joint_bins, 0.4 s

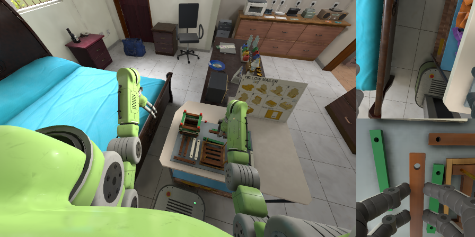R joints -5 0 55 50 132 132 -44, 543 -152 85, 0 0 -100, -100 -3 0, 12, tips 19 -12 146, 18 16 146, -18 14 146, -18 -13 146. L joints 21 -17 94 38 115 154 -166, 470 347 214, 0 0 -100, 18 -98 0, 126, tips 18 74 147, 18 -74 147, -18 -74 147, -18 74 147. Torso joints 745. Base. Camera 104 21 781, 56 16 -81, 27 -96 0

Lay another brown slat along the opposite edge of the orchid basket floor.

121 80 187 141 92 176 100 0 128 127 128 128 129 128 128 130 129 128 126 129 128 128 128 128 128 128 128 255 128 128 128 128 128 128 128 128 128 128 128 128 128 128 128 128
